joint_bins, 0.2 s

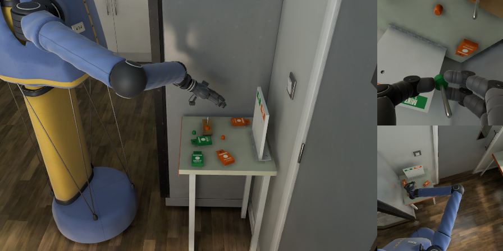R joints 85 26 -112 114 -25 -60 20, 806 91 178, 76 30 -57, -50 84 -22, 12, tips 0 -19 158, 15 15 160, -15 16 161. Torso joints 812. Base. Camera 1073 -1338 1073, -24 78 -58, 95 30 0

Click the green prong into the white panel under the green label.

135 127 105 129 187 122 101 0 128 128 128 128 128 128 128 128 128 127 128 128 128
